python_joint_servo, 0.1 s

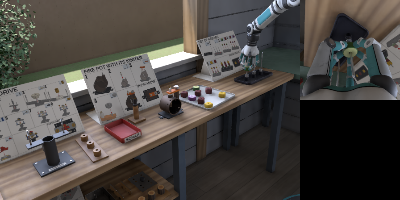R joints 38 54 72 0 46 0, 608 -433 101, 12 -9 -99, 78 -61 15, 35, tips 0 -25 146, 26 -8 146, 15 21 146, -15 21 146, -24 -8 145. Torso joints 731. Base. Camera 47 1325 665, 57 -72 -40, -80 -59 -7
arm.servo_j([0.670, 0.941, 1.251, 0.004, 0.802, -0.003])
arm.gripper.move(0.035)
arm.move_thumb(0.000, -0.025, 0.146)
arm.move_index(0.026, -0.008, 0.146)
arm.move_middle(0.015, 0.021, 0.146)
arm.move_ring(-0.015, 0.021, 0.146)
arm.move_little(-0.024, -0.008, 0.145)
torso.move(0.731)
base.move(0.000, 0.000, 0.000)

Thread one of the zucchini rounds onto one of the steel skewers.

arm.servo_j([0.669, 0.969, 1.253, 0.003, 0.768, -0.001])
arm.gripper.move(0.020)
arm.move_thumb(0.000, -0.014, 0.142)
arm.move_index(0.011, -0.003, 0.138)
arm.move_middle(0.008, 0.009, 0.140)
arm.move_ring(-0.007, 0.010, 0.140)
arm.move_little(-0.013, -0.004, 0.140)
